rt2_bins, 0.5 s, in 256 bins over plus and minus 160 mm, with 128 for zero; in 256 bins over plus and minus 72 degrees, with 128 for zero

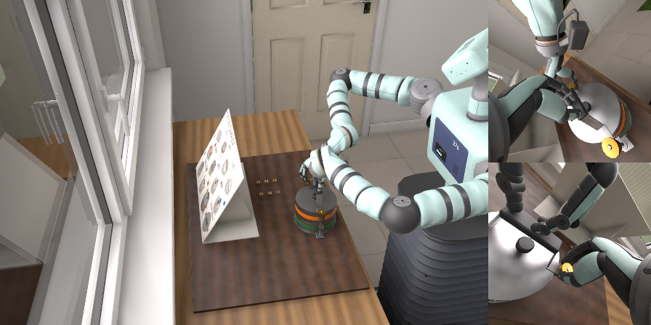R 456 -182 928, 0 0 -100, 97 -26 0, 15, tips 12 25 104, 21 50 105, 6 56 105. L 460 -91 978, 0 0 -100, 5 100 0, 15, tips 13 -25 105, 20 -53 105, 5 -53 105. Base. Camera 817 1013 1954, -8 -79 -61, -99 14 -4

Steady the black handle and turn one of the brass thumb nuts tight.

0 129 128 128 128 128 108 255 130 133 124 127 125 126 128 124 126 128 128 128 128 128 128 218 128 128 128 128 128 128 128 128 128 128 128 128
